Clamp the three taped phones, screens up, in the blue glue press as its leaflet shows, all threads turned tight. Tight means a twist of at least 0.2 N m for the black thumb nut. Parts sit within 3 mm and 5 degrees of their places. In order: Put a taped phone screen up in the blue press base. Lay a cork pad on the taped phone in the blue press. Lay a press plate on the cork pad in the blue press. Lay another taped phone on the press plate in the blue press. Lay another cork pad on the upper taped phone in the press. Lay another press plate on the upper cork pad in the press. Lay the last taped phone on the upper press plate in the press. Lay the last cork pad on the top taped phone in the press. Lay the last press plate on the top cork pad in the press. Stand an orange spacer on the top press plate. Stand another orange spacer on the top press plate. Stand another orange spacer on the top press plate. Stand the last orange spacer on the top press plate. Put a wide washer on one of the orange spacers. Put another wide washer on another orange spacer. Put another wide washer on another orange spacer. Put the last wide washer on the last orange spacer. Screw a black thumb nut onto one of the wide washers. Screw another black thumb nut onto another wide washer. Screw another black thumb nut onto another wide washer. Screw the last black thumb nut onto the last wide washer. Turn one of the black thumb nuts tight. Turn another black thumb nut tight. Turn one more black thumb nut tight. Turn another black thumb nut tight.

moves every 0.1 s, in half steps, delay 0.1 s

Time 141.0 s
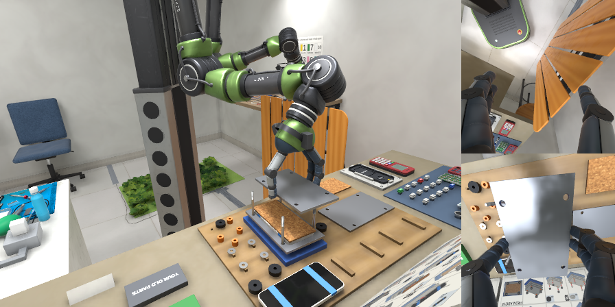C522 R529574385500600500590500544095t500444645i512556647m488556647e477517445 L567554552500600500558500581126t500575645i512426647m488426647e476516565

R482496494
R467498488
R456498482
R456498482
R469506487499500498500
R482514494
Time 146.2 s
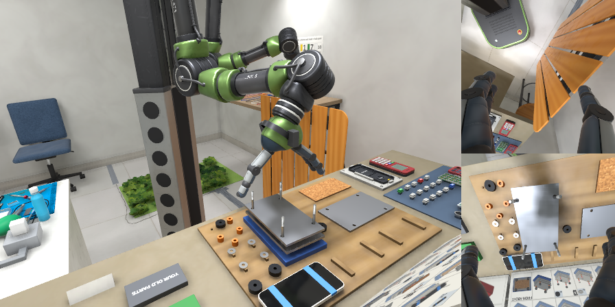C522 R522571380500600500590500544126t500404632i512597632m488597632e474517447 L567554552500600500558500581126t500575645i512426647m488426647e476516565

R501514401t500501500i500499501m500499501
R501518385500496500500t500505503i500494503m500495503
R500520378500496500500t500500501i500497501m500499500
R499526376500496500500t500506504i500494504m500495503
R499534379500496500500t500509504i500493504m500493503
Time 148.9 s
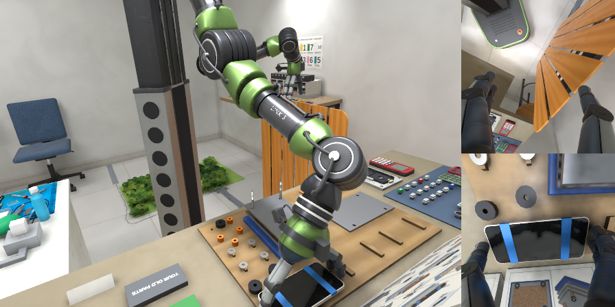C522 R523601339500600500587500549126t500414638i512585640m488586639e496503410 L567554552500600500558500581126t500575645i512426647m488426647e476516565

Rt500511507i500487506m500488507
Rt500502501i500488504m500487505
Rt500505502i500498501m500498500
Rt500513505i500495502m500495501
Rt500521508i500492503m500493503
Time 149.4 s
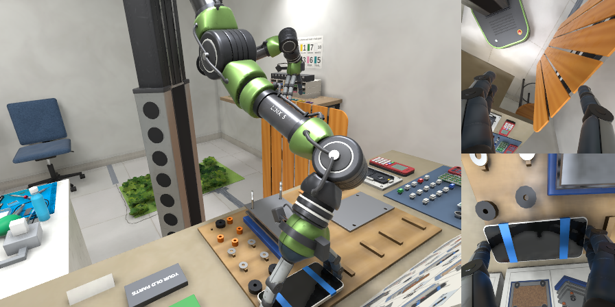C522 R523601339500600500587500549126t500415640i512577644m488577644e496503410 L567554552500600500558500581126t500575645i512426647m488426647e476516565

Ri500489504m500490504
Ri500488505m500489505
Ri500487505m500488505
hold
hold
R500488503500490500500
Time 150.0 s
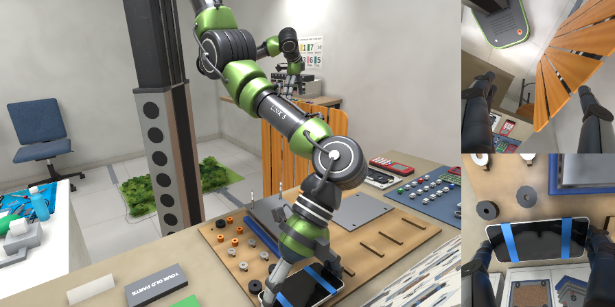C522 R523601339500600500587500549126t500419642i512579643m488580643e496503410 L567554552500600500558500581126t500575645i512426647m488426647e476516565

R500476503500482500500
R498460501500470500500
R498446501499462498500
R498436501499454498500
R497432503499452498500
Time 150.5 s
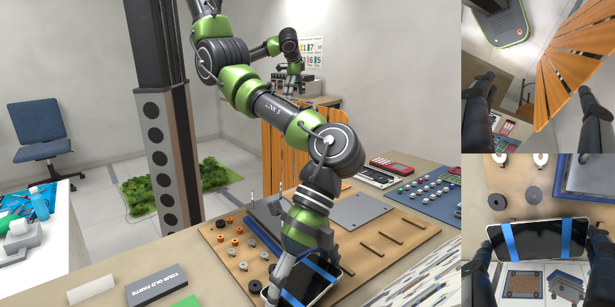C522 R523595339500600500578500563126t500419642i512579643m488580643e493507416 L567554552500600500558500581126t500575645i512426647m488426647e476516565

R497432503500452500500
R497434503500452500500
R500434503500450500500
R499438506500450500500
R499442511500450500500
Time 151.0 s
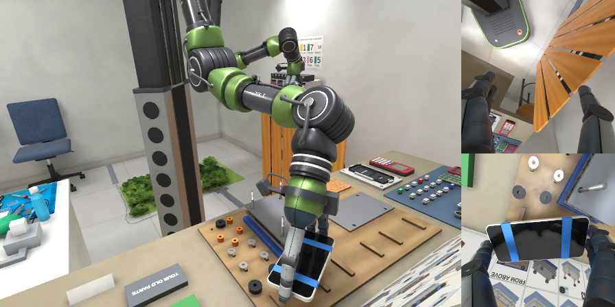C522 R523582339500600500552500586126t500419642i512579643m488580643e486512425 L567554552500600500558500581126t500575645i512426647m488426647e476516565

R499446521500452500500
R500454534500452500500
R501462546499452498500
R502472558499450498500t500516506i500486505
R503480570500450500500
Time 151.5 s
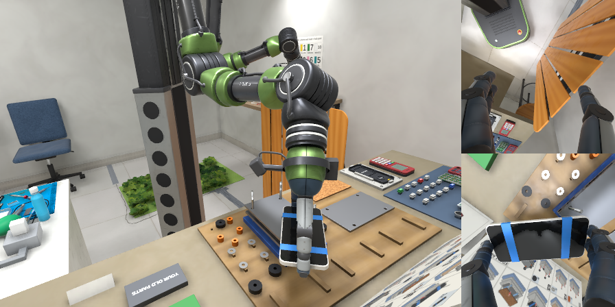C522 R524572344500600500519500598126t500420642i512579643m488580643e481515433 L567554552500600500558500581126t500575645i512426647m488426647e476516565

R503488583500450500500
R505494594500452500500
R507502606500452500500
R506508614502452499500
R507514619502452499500
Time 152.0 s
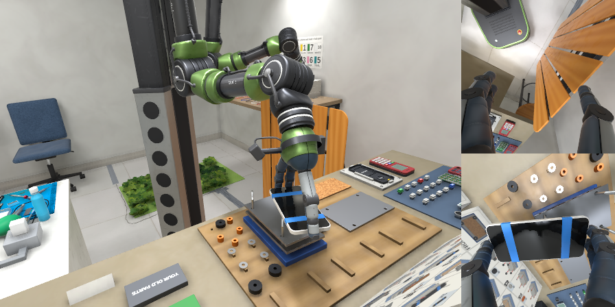C522 R525571362499600500485500599126t500419642i512579643m488580643e472517447 L567554552500600500558500581126t500575645i512426647m488426647e476516565

R506516617502456499500
R505514597502462499500
R503510573502472499500
R500506544
R499502521502492499500
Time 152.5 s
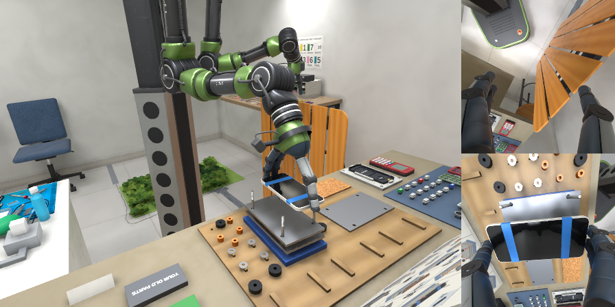C522 R527574382500600500458500591126t500419642i512579643m488580643e461517460 L567554552500600500558500581126t500575645i512426647m488426647e477516565

hold
hold
R498498501
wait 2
R489498496
R478500492
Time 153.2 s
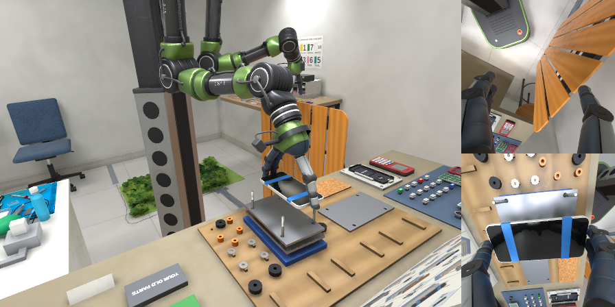C522 R527574384500600501456499590126t500419642i512579643m488580643e459517462 L567554552500600500558500581126t500575645i512426647m488426647e476516565

R471500487t500515506i500485506
R470504489
R478520492
R487540497
R494558499497500500500
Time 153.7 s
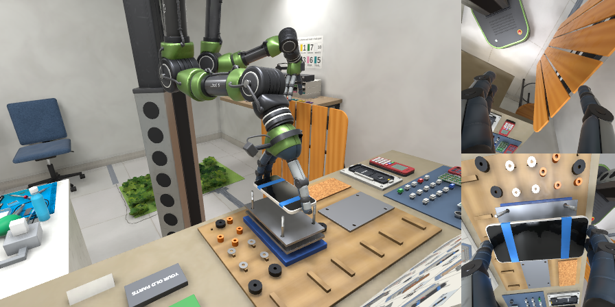C522 R522576382500600501456499590126t500419642i512579644m488579644e459516463 L567554552500600500558500581126t500575645i512426647m488426647e476516565

R497564500
R498556501
R500544500t500512505i500489504m500491503
R498526501t500504502i500496502m500497502
R498512501t500499500i500501500m500501500
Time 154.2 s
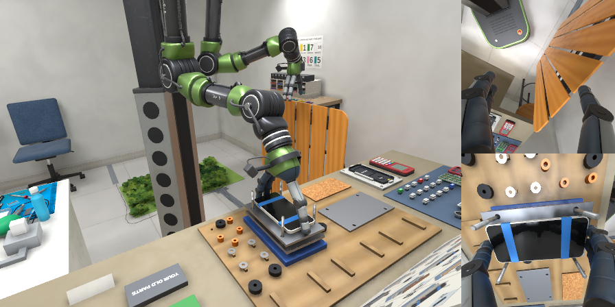C522 R522588381500600500456500590126t500419642i512579644m488579643e460517463 L567554552500600500558500581126t500575645i512426647m488426647e476516565

Rt500498499i500502499m500502499
Rt500496497i500503497m500503497
Rt500496497i500504497m500504497
Rt500498498
Ri500504497m500503498
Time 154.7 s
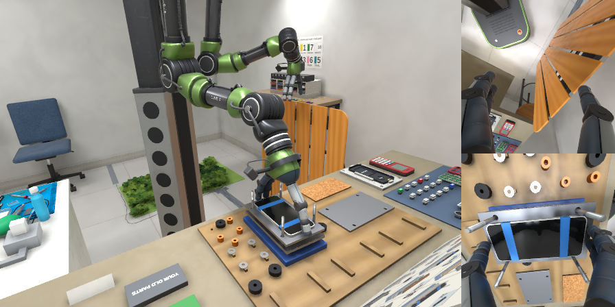C522 R522589381500600500456500590126t500415639i512583641m488583641e460517462 L567554552500600500558500581126t500575645i512426647m488426647e476516565

Ri500502499
Rt500499500
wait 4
R498484501
R498470501
R498460501
R497456500
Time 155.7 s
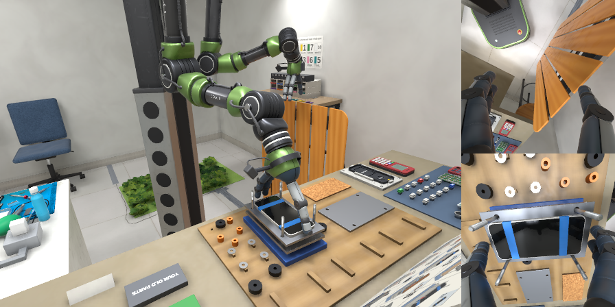C522 R522587381500600500456500590126t500414639i512585640m488585640e459516463 L567554552500600500558500581126t500575645i512426647m488426647e476516565

R497446500
R497436500
R500436500
R500446500
R500464500
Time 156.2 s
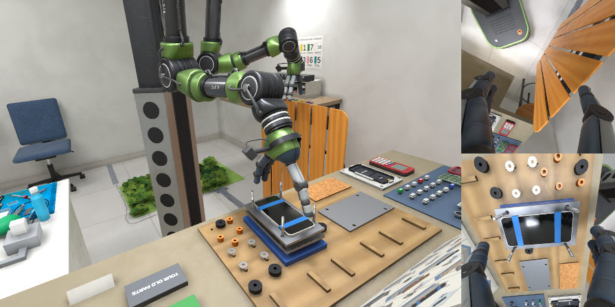C522 R522576381500600499456501590126t500414639i512585640m488585640e459516464 L567554552500600500558500581126t500575645i512426647m488426647e476516565

hold
hold
hold
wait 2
Rt500503502i500497502m500497502
Rt500507505i500493505m500493505
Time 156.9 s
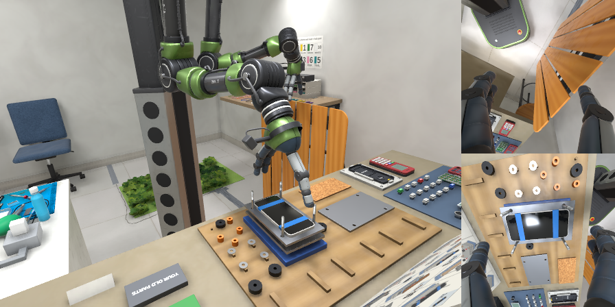C522 R522572381500600500456500590126t500414639i512585640m488585640e459516464 L567554552500600500558500581126t500575645i512426647m488426647e476516565

Rt500510506i500490506m500490506
Rt500509505i500491505m500491505
hold
hold
Rm500499501
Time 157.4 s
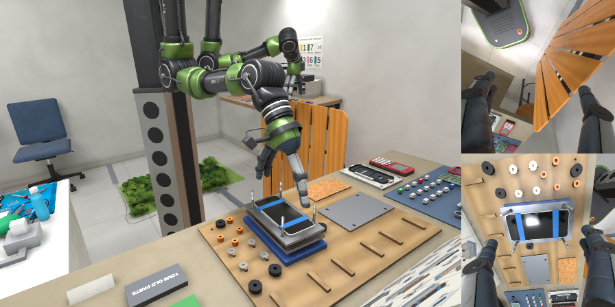C522 R522572381500600500456500590126t500425645i512575646m488574646e459516464 L567554552500600500558500581126t500575645i512426647m488426647e476516565

hold
R505496509t500509500i500491500m500490500
R516494523t500512500i500488500m500487500
R536496543t500511500i500488500m500489500
R556506565500498500500t500511500i500489500m500489500
R572516581t500511500i500489500m500488500
R579526590t500511500i500489500m500489500
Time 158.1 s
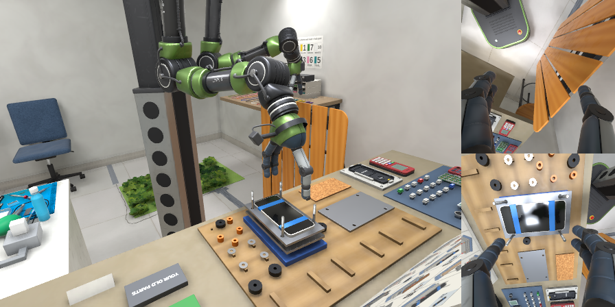C522 R527571387500600499456501590105t500438646i512560647m488560647e457516463 L567554552500600500558500581126t500575645i512426647m488426647e476516565

R582530590502498499500t500500499i500500499m500500499
R584534592t500504500i500496500m500497500
R584536592502496499500i500497500m500497500
R584536592t500505500i500495500m500495500
R584536592502496499500t500502500i500498500m500498500
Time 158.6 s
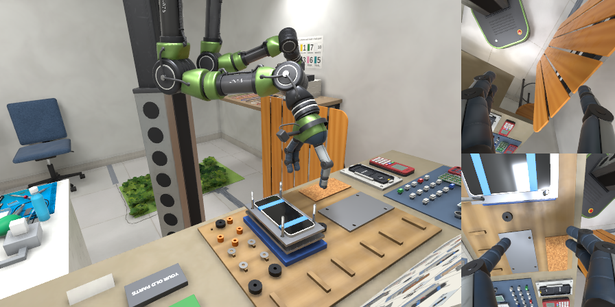C522 R544578405500600499455500589087t500447646i512551647m488551647e458517457 L567554552500600500558500581126t500575645i512426647m488426647e477516565

R582536593t500508500i500493500m500493500
R581536592t500502500i500498500m500498500
R577534587502498499500t500508500i500493500m500493500
R568530576t500498500i500502500m500502500
R552522560
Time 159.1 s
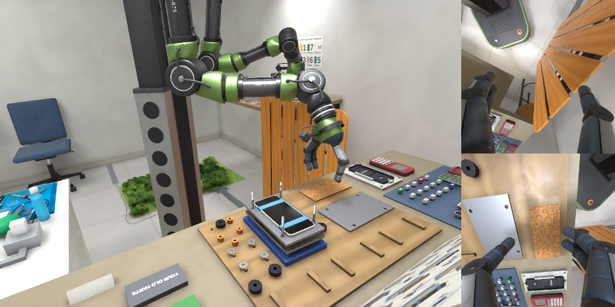C522 R561585423500600500453500588075t500454646i512546647m488545647e468518452 L567554552500600500558500581126t500575645i512426647m488426647e476516565

R534514542500498500500m500504500
hold
hold
hold
hold
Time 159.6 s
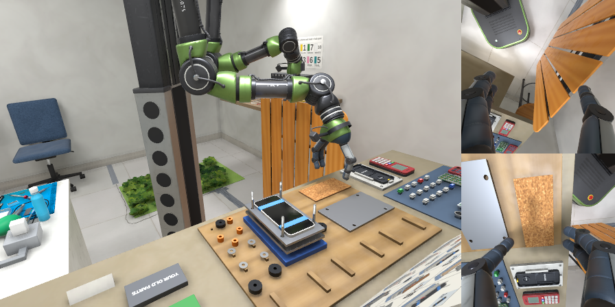C522 R569589432500600499452500588079t500452646i512548647m488548647e475517451 L567554552500600500558500581126t500575645i512426647m488426647e476516565

hold
hold
hold
R500518500
R500538500
R500554500
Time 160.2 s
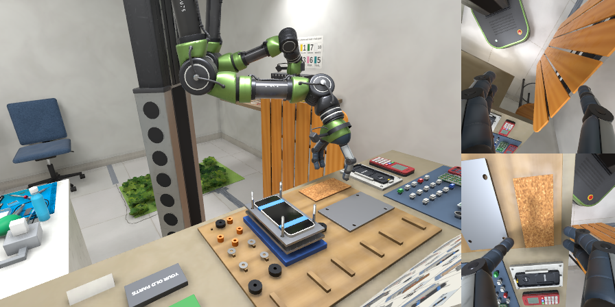C522 R569590432500600500452500588079t500452646i512548647m488548647e475517451 L567554552500600500558500581126t500575645i512426647m488426647e476516565

R498558501
R498550501502500499500
R498540501
R497524500
hold
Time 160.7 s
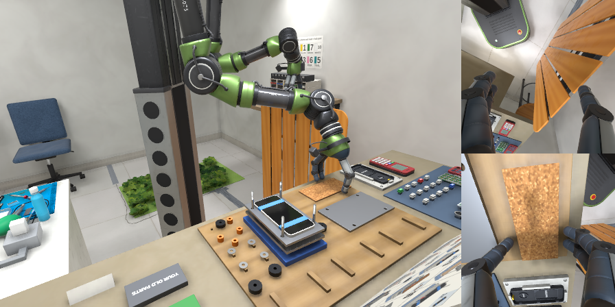C522 R569600432500600500452500588079t500452646i512548647m488548647e478517451 L567554552500600500558500581126t500575645i512426647m488426647e476516565

Rt500503500i500495500m500495500
Rt500511500i500488500m500488500
Ri500488500m500488500
R497506500t500512500i500488500m500488500
Rt500501500i500499500m500499500
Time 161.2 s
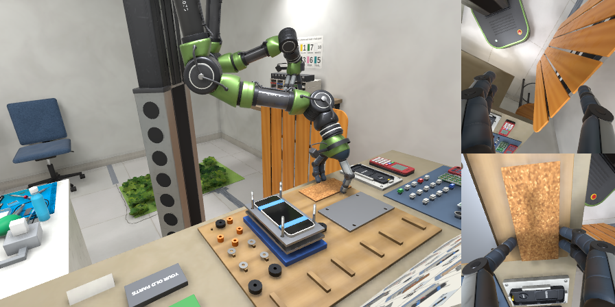C522 R569600432500600500452500588065t500458646i512540646m488540646e479517451 L567554552500600500558500581126t500575645i512426647m488426647e476516565

Rt500503499i500498500m500498500
Rt500505499i500497500m500497500
Rt500506499i500496500m500495500
Rt500506500
Rt500506500i500495500
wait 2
R495506504500494500500
R498506507500486500500
R497506513500478500500
R497506515500470500500
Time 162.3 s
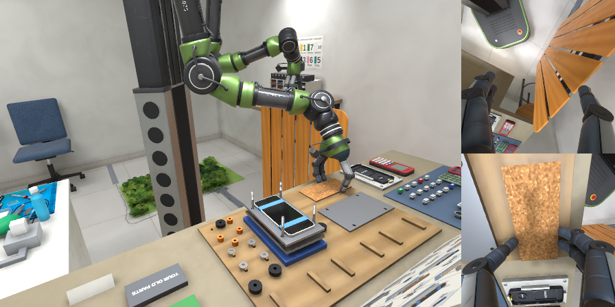C522 R569600432500600501450500587062t500459645i512539646m488538646e478517451 L567554552500600500558500581126t500575645i512426647m488426647e476516565

R497506521500464500500
R496506524500458500500
R497506528500454500500
R497506528500452500500
R497508528501450502500t500507500i500495500m500497500
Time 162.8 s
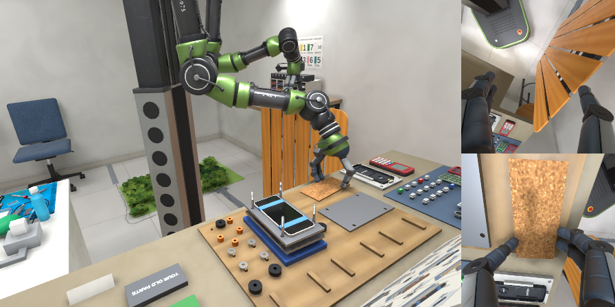C522 R570600435501600500431501572059t500460645i512537646m488535646e475517452 L567554552500600500558500581126t500575645i512426647m488426647e476516565

R497508528501450502500m500497500
R499508527503452503500
R499508527503454503500
R496508524503460503500
R497508521503464500500
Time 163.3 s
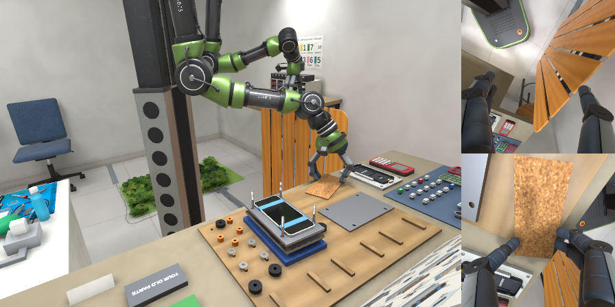C522 R570600441501600499411501546056t500462645i512537646m488534646e472518452 L567554552500600500558500581126t500575645i512426647m488426647e476516565

R496510517503472500500
R496510514501480502500t500505500
R495508509503488503500t500501500i500499500m500502500
Rt500495500i500505500m500509500
Rt500490500i500510500m500513500
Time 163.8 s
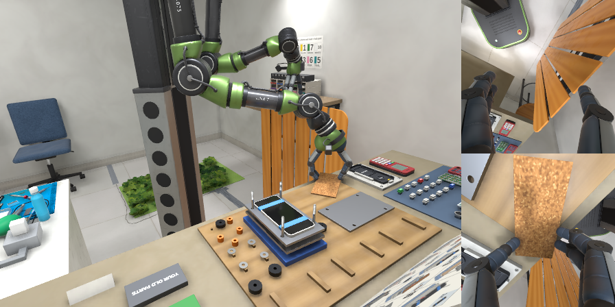C522 R570600444501600499404501529056t500462645i512537646m488534646e471518452 L567554552500600500558500581126t500575645i512426647m488426647e476516565

R496508501501498502500t500489501i500510500
Rt500490501i500507500
R497504500i500503500
hold
Rt500501500
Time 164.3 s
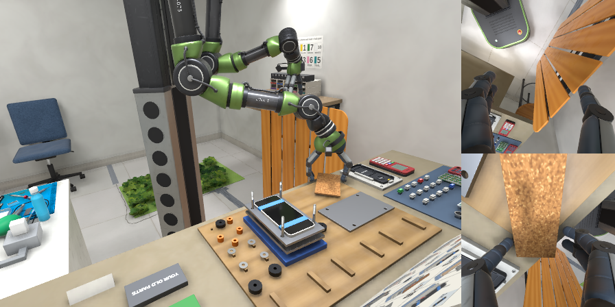C522 R570601444500600500404500527079t500450646i512547646m488546646e471518452 L567554552500600500558500581126t500575645i512426647m488426647e476516565

Rt500502500
hold
Rt500502500
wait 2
R502500499500506500500
R503502497500510500500
R503502497500514500500
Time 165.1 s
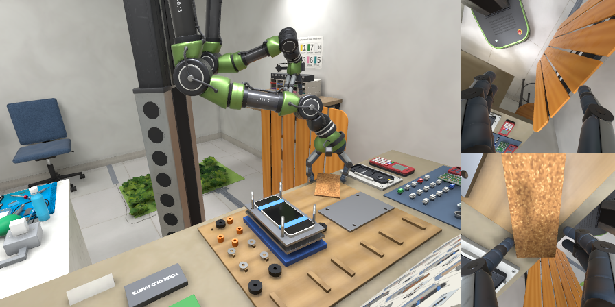C522 R570601444500600500404500528078t500452646i512547646m488546646e471518452 L567554552500600500558500581126t500575645i512426647m488426647e476516565

R503502497500514500500
hold
hold
R497500500
Rt500504500i500496500m500495500
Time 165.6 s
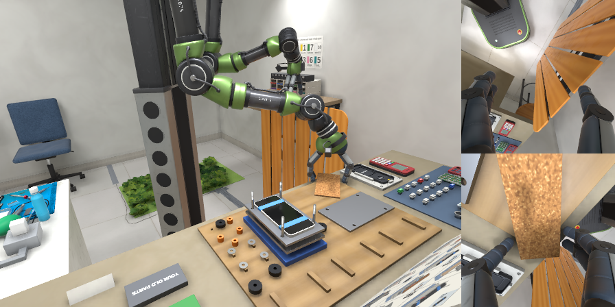C522 R571602444500600500406500535078t500452646i512547646m488546646e473518452 L567554552500600500558500581126t500575645i512426647m488426647e476516565

Rt500512500i500488500m500488500
Ri500488500m500488500
Rt500512500i500488500m500489500
Rt500502500i500499500m500498500
Rt500505499i500498500m500497500
hold
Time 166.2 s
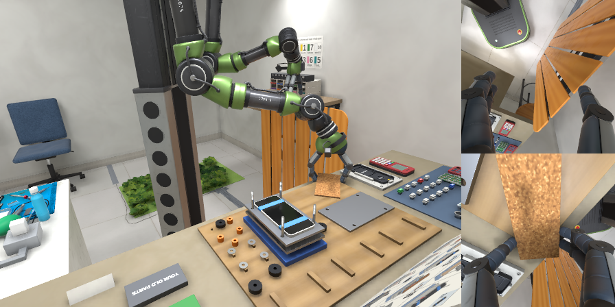C522 R571602443500600500406500535066t500457646i512541647m488541647e473518452 L567554552500600500558500581126t500575645i512426647m488426647e476516565

Rt500507499i500497499m500496499
hold
hold
hold
R497476500500512500500
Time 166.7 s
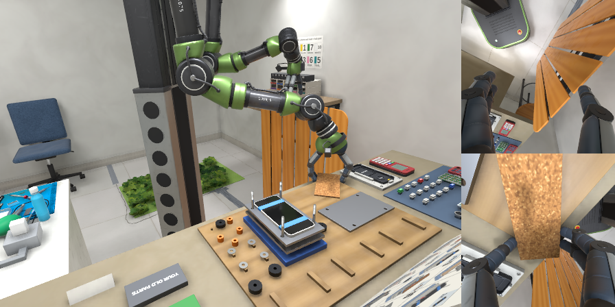C522 R571602443500600500406500535066t500458645i512542646m488541646e473518452 L567554552500600500558500581126t500575645i512426647m488426647e476516565

R496452498500526500500
R492420491500546500500
R485402479500564500500
R472396456500584500500
R459404435500596500500
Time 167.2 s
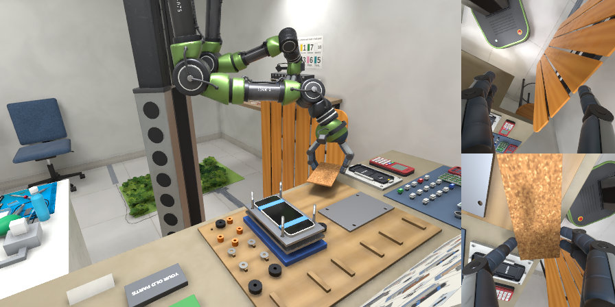C522 R569590442500600501419500558066t500458645i512542646m488541646e470518452 L567554552500600500558500581126t500575645i512426647m488426647e476516565

R444424414498600501500
R436446400498600501500
R431464391498598501500
R430476387500596503500
R427482386500594503500
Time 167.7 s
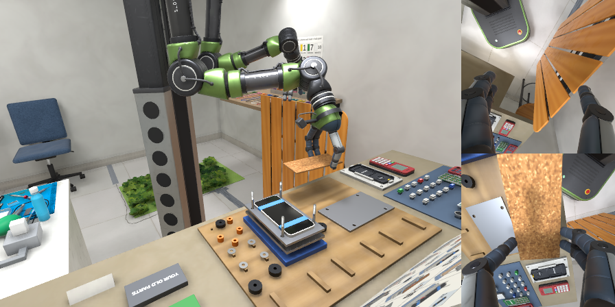C522 R558577424501600501474500597066t500458645i512542646m488541646e468518452 L567554552500600500558500581126t500575645i512426647m488426647e476516565

R427484386500592503500
R427484386498592501500
R427484386498592501500
R427484386498594504500
R427486386500594503500
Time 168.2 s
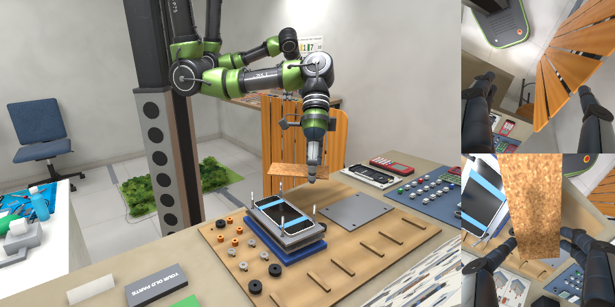C522 R544573401501600501538499592066t500458645i512542646m488541646e470518451 L567554552500600500558500581126t500575645i512426647m488426647e476516565

R430490390500594503500
R433498397500590503500
R447506420500576503500
R463512442498558501500
R479510468498536501500
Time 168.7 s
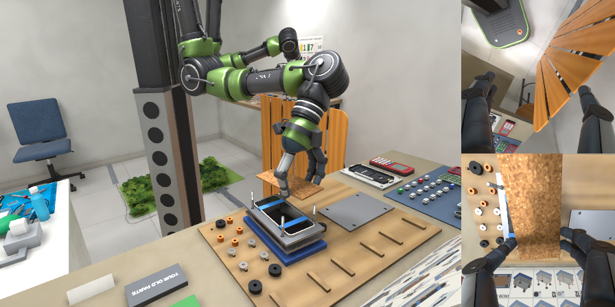C522 R531573380501600501585499553066t500458645i512542646m488541646e478517444 L567554552500600500558500581126t500575645i512426647m488426647e476516565

hold
R496500498
hold
hold
hold
hold
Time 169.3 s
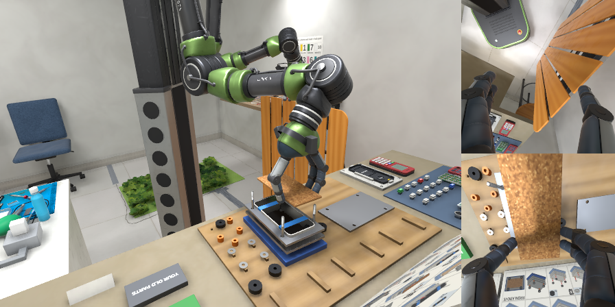C522 R529574378500600500590500543066t500458645i512542646m488541646e480516442 L567554552500600500558500581126t500575645i512426647m488426647e476516565

R488500495
R478498489
R471498487
R471500487
R480518491
R489538496
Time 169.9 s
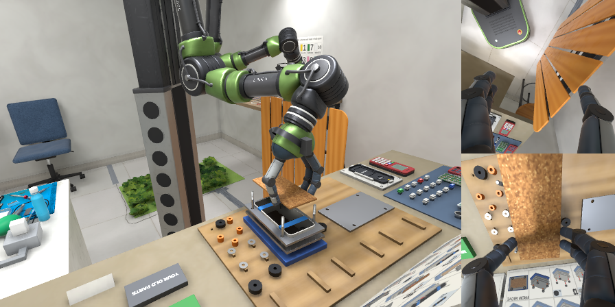C522 R526574376500600500590500544066t500458645i512542646m488541646e479517442 L567554552500600500558500581126t500575645i512426647m488426647e476516565

R496556501
R498560501
R498552501
R498540501t500504500
R498524501t500501500i500499500m500499500
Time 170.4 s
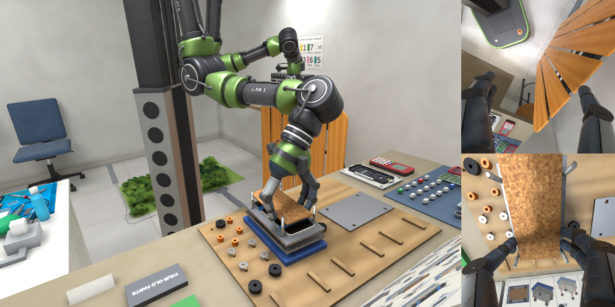C522 R525584375500600500590500544066t500458645i512542646m488541646e479517442 L567554552500600500558500581126t500575645i512426647m488426647e476516565

Rt500499500i500501500m500501500
Rt500498500i500503500m500502500
Rt500497500i500504500m500504500
Rt500496500i500505500m500505500
Rt500495500m500505500
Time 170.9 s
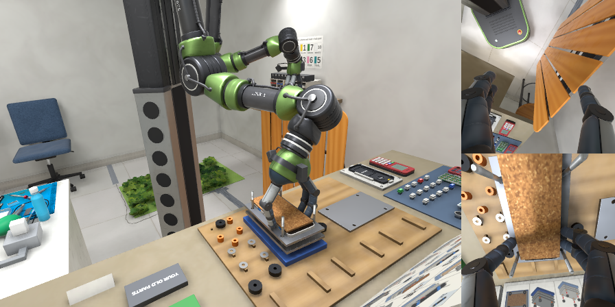C522 R525587375500600500590500544071t500456645i512544646m488543646e479516442 L567554552500600500558500581126t500575645i512426647m488426647e476516565

hold
hold
hold
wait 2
R491498518
R484498531
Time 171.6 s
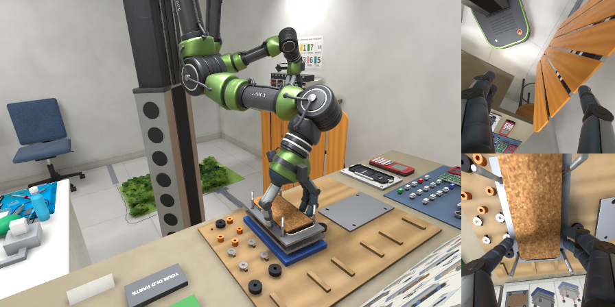C522 R525587375500600500590500544079t500451645i512547646m488548646e479516442 L567554552500600500558500581126t500575645i512426647m488426647e476516565

R479498543
R479498543
R486500533
hold
hold
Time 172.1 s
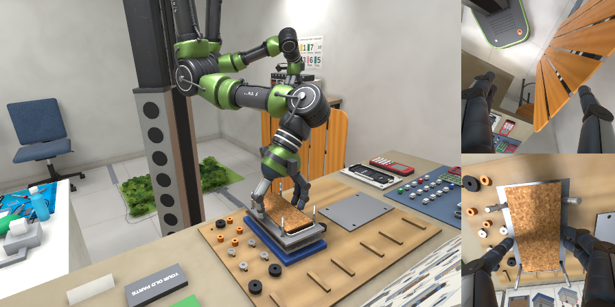C522 R521587382500600500590500544079t500451645i512548646m488548646e474517447 L567554552500600500558500581126t500575645i512426647m488426647e476516565

hold
hold
R496498501
hold
hold
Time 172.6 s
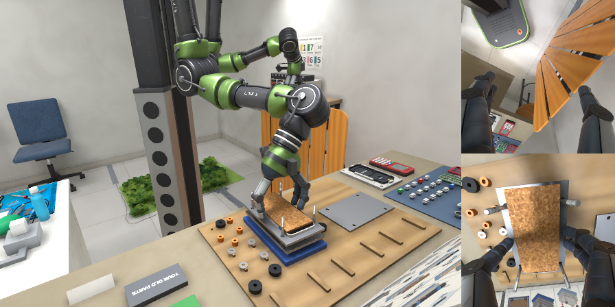C522 R521587383500600500590500544079t500451645i512548646m488548646e474517447 L567554552500600500558500581126t500575645i512426647m488426647e476516565

R498498501
hold
hold
R497500503
R497498505t500505500i500495500m500495500
Rt500512500i500487500m500487500
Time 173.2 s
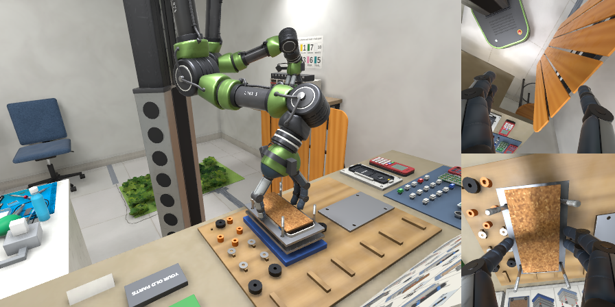C522 R521587383500600500590500544079t500451645i512547646m488548646e474517447 L567554552500600500558500581126t500575645i512426647m488426647e476516565

Rt500512500
Rt500512500i500488500m500488500
Rt500503500i500499500m500499500
Rt500504500i500499500
hold
Ri500497500m500498500
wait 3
R497498500
R501496494
R504496489
R504498489
